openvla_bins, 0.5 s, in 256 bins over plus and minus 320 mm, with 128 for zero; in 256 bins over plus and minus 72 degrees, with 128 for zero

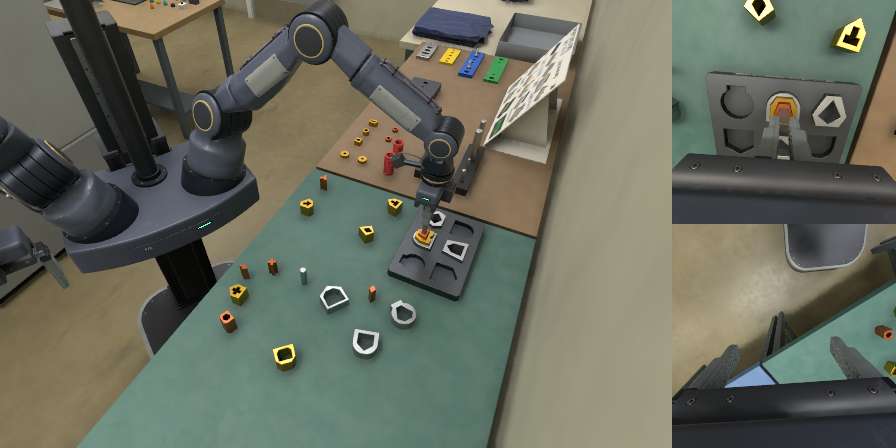R -506 118 675, 1 69 73, 83 -40 38, 110. L 215 -15 987, 1 69 73, 46 -65 61, 11. Base. Camera 807, -1 -69 -72

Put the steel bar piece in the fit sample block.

128 128 128 128 128 128 255 128 135 136 128 128 128 1 128 128 128
